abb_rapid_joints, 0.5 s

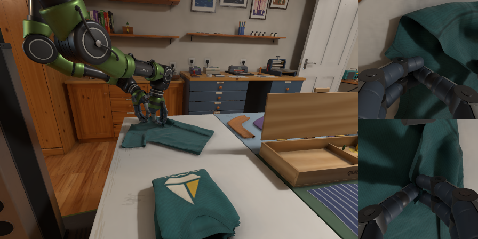R joints -41 19 60 6 -96 1, 445 129 30, 24 30 -92, 74 56 37, 0, tips 0 -8 147, 12 6 148, -12 6 149. L joints 22 -20 92 62 -65 84, 380 203 16, 20 -24 -95, 62 -72 31, 0, tips 0 3 144, 12 -2 145, -12 -2 146. Torso joints 768. Base. Camera 283 -655 362, 29 88 -37, 95 -30 3
T_ROB_R: MoveAbsJ [-41.4,18.8,59.8,5.9,-96.3,1.3], vmax, fine, tool0;
T_ROB_R: g_MoveTo 0.0;
T_ROB_R: Set_thumb [0.0,-7.6,147.2];
T_ROB_R: Set_index [11.5,6.0,148.0];
T_ROB_R: Set_middle [-11.5,5.8,148.7];
T_ROB_L: MoveAbsJ [22.2,-19.6,92.3,62.3,-65.3,84.4], vmax, fine, tool0;
T_ROB_L: g_MoveTo 0.0;
T_ROB_L: Set_thumb [0.0,2.5,143.8];
T_ROB_L: Set_index [11.5,-2.2,145.0];
T_ROB_L: Set_middle [-11.5,-2.3,145.6];
Set_torso [767.9];
Set_base [0.0,0.0,0.0];

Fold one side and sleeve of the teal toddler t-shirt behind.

T_ROB_R: MoveAbsJ [-41.5,17.2,63.9,6.5,-98.2,2.5], vmax, fine, tool0;
T_ROB_R: Set_thumb [0.0,6.6,139.8];
T_ROB_R: Set_index [11.5,-6.0,142.8];
T_ROB_R: Set_middle [-11.5,-8.2,142.5];
T_ROB_L: MoveAbsJ [22.2,-19.5,92.1,62.3,-65.2,84.3], vmax, fine, tool0;
T_ROB_L: Set_thumb [0.0,-6.9,138.8];
T_ROB_L: Set_index [11.5,4.4,142.1];
T_ROB_L: Set_middle [-11.5,5.6,142.4];
